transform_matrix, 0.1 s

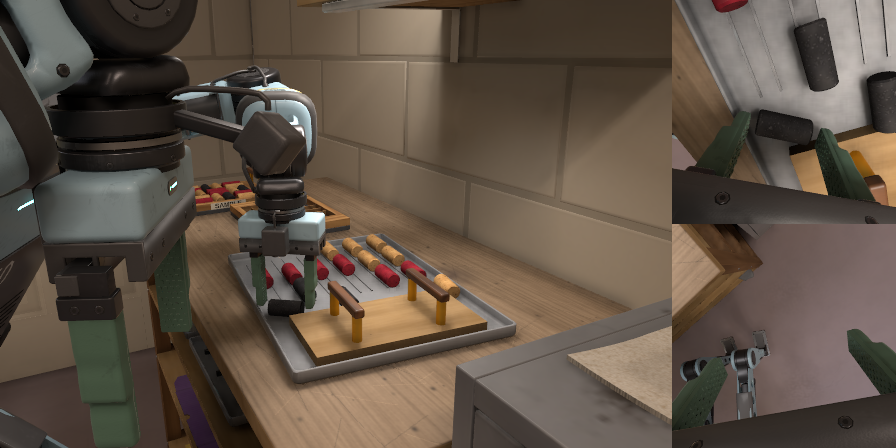R 403 -364 192, 0 0 -100, 0 -100 0, 110. L 452 67 33, 0 -1 -100, 98 -21 0, 60. Base. Camera 509 -666 369, 2 95 -30, 100 -3 -2
right matrix: 1.000 -0.001 0.001 0.403 -0.001 -1.000 0.000 -0.364 0.001 0.000 -1.000 0.192; gripper: 0.110
left matrix: 0.212 0.977 0.001 0.452 0.977 -0.212 -0.008 0.067 -0.008 0.002 -1.000 0.033; gripper: 0.060
base: 0.000 0.000 0.000

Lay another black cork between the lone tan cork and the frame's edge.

left matrix: 0.221 0.975 0.001 0.452 0.975 -0.221 -0.008 0.067 -0.008 0.002 -1.000 0.033; gripper: 0.044
